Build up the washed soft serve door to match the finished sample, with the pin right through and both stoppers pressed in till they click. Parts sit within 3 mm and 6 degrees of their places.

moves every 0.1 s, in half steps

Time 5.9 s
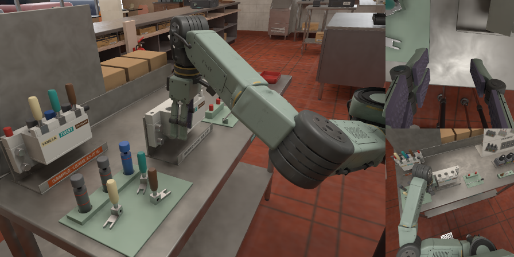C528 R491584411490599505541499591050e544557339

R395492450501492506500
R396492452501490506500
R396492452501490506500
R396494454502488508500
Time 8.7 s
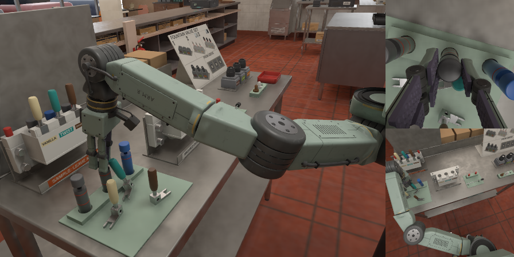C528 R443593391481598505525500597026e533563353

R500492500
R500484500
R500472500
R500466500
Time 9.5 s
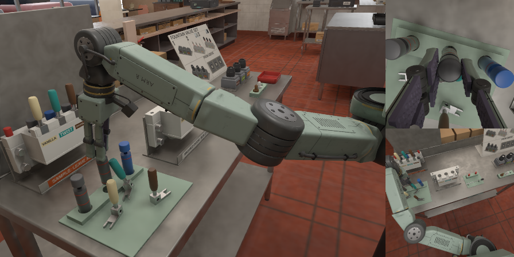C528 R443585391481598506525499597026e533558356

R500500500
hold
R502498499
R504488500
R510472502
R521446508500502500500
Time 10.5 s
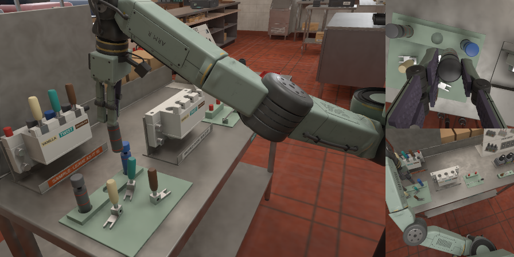C528 R453562398480598506529500596026e536548359

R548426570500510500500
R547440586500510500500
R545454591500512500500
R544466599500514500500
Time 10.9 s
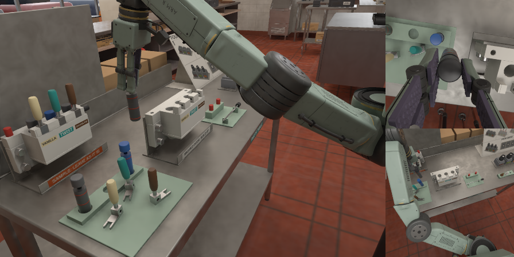C528 R463551416481598508537500593026e537541367

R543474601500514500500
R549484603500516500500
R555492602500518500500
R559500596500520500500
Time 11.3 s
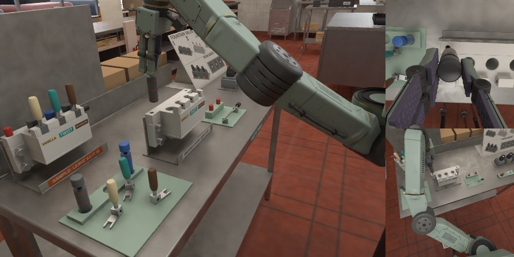C528 R474548438481598509547501588026e536538375

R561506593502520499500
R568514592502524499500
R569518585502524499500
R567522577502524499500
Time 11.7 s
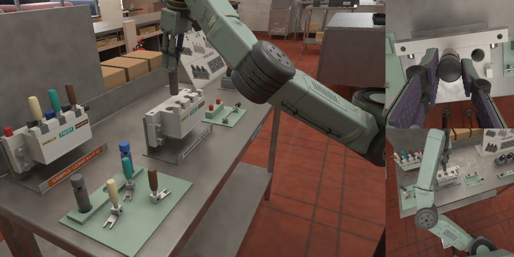C528 R488551456483598513561500579026e534539380

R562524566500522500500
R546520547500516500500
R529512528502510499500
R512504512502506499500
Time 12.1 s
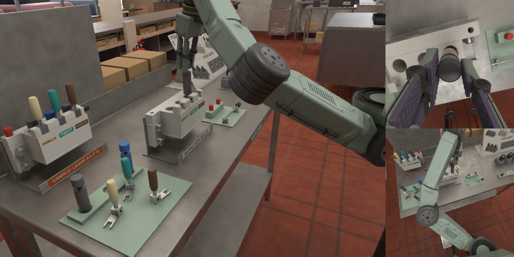C528 R497554465484598515569500572026e533540383

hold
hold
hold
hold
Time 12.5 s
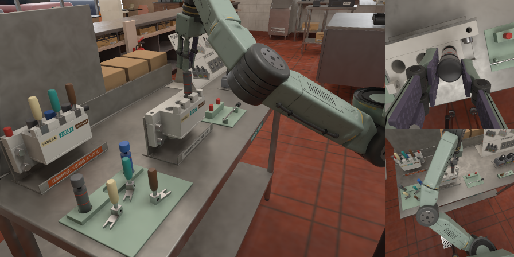C528 R497554465484598515570500572026e533541383

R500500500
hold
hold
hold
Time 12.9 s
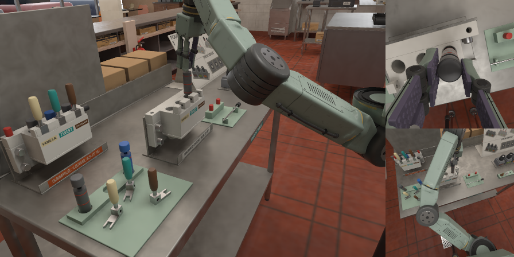C528 R497554465484598515570500572026e533541383

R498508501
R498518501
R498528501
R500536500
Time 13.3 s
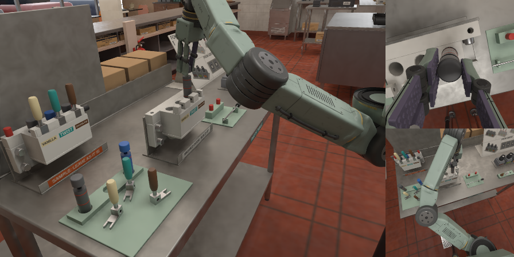C528 R497559466484598515570500572026e532542382

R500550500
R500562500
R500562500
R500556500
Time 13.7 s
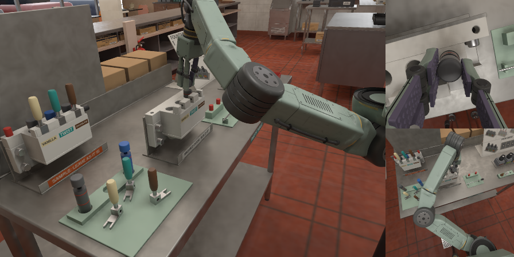C528 R497571466484598515570500572026e530548378

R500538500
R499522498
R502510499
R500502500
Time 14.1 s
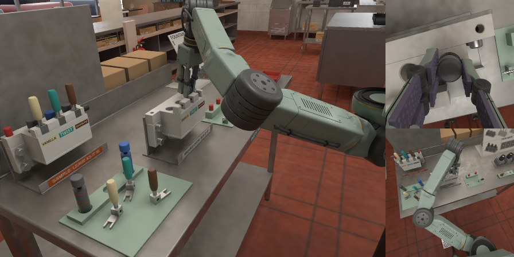C528 R497576466484598515570500572026e529551376

hold
hold
R500502500500500500517
hold
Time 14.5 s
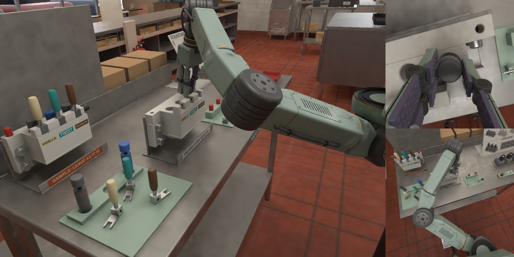C528 R497576466484598515570500572031e529551376

hold
hold
R500496500
R501486497
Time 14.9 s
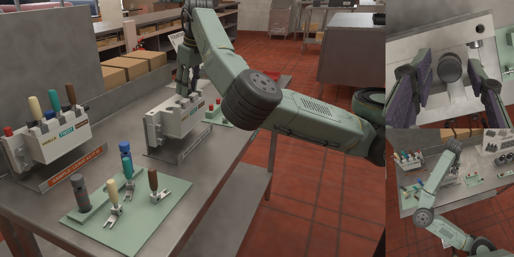C528 R497575465484598515570500572043e529551376

R504474494500500500507
R502458486500498500500
R496448473500494500500
R477460451500490500500
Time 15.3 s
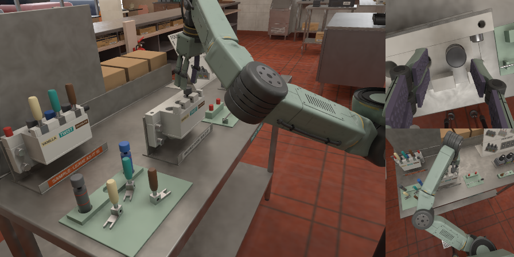C528 R497566461484598515568500574050e531547376

R455480428500488500500
R441498413500490500500
R436508411500494500500
R433516410500494500500
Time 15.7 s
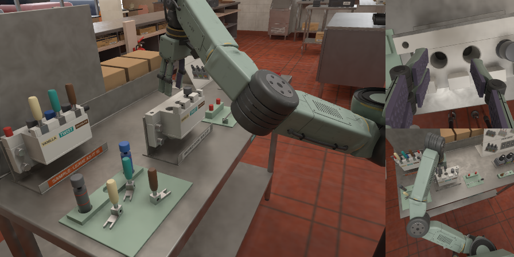C528 R484566443483598514563500578050e532549366

R434520412
R433524410498494501500
R435526413498492501500
R432532413498488501500
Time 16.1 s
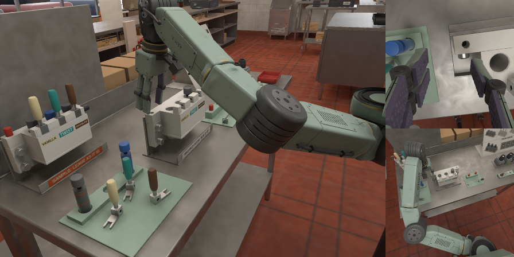C528 R470571425483598513559500581050e534553358

R435536418500486500500
R441538426500486500500
R450536435498486501500
R463528453498490501500
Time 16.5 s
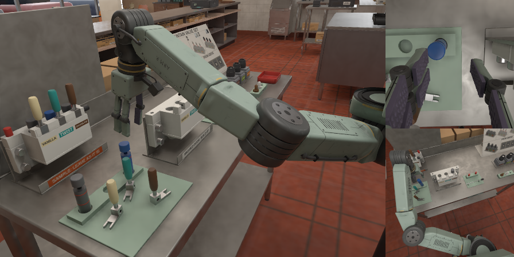C528 R458579410482598511551500586050e534558354

R477518471498492501500
R489508485
hold
R500500500
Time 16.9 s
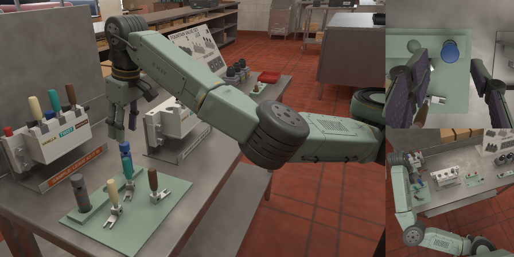C528 R456581407482598510549500587050e534559354

hold
R500502500
R498508501
R496518502
R495534503
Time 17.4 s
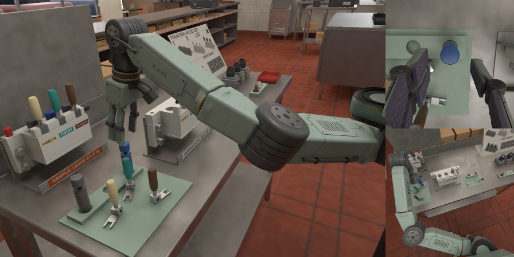C528 R455583407482598510549500587050e534560353

R492544506
R492544506
R493536503502500499463
R496522502
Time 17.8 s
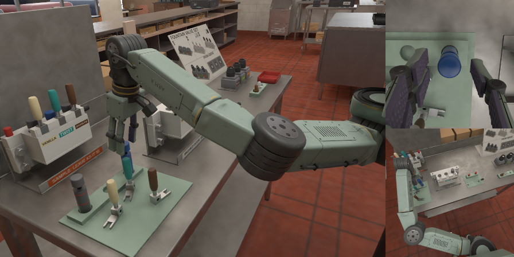C528 R454591408482598510549500587050e533564352

R498514501500500500500
hold
hold
hold
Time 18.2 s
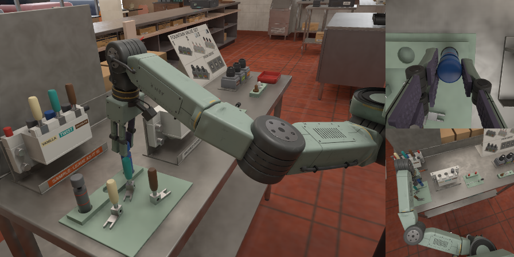C528 R454593408482598510549500587027e533565352

hold
hold
hold
R500492500
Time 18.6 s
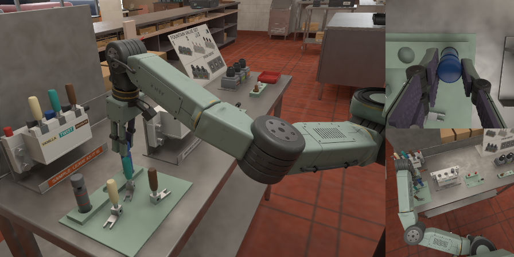C528 R454593408482598510549500587026e533565352

R500484500
R500472500
R500464500
R500468500
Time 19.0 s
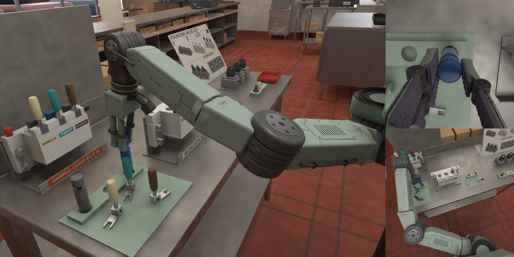C528 R453588408482598510549500587026e533562354

R500478500
R500490500
hold
hold
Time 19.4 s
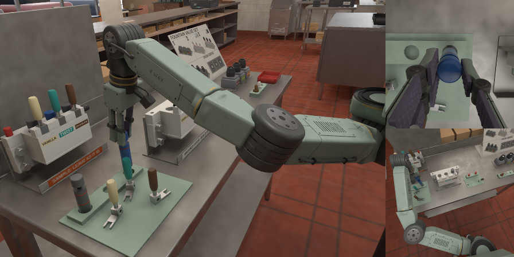C528 R454585408482598510549500587026e533561354

R505488502
R510474506500502500500
R519456511500504500500
R526438519500506500500
